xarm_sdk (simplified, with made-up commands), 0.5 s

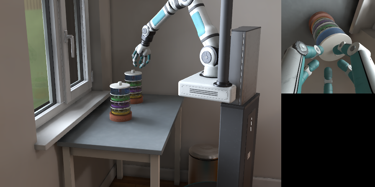R 655 -195 281, 38 -13 -91, 77 -50 39, 40, tips 0 -28 147, 27 -9 147, 17 23 147, -16 23 146, -27 -9 147. Base. Camera -601 1783 713, 51 -82 -26, -85 -53 -1
arm.set_servo_cartesian([654.7, -195.3, 280.6, 156.6, -5.4, 59.1])
arm.set_gripper_position(217)
arm.move_thumb(0.0, -28.2, 146.5)
arm.move_index(27.4, -8.6, 146.8)
arm.move_middle(17.0, 22.7, 146.5)
arm.move_ring(-16.4, 22.6, 146.1)
arm.move_little(-26.9, -8.6, 146.9)
base.move(0.0, 0.0, 0.0)

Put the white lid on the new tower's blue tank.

arm.set_servo_cartesian([602.9, -177.1, 283.3, 137.7, -9.2, 62.0])
arm.set_gripper_position(216)
arm.move_index(26.6, -8.5, 146.1)
arm.move_middle(17.2, 23.3, 145.9)
arm.move_ring(-17.1, 23.3, 146.0)
arm.move_little(-26.9, -8.7, 146.1)
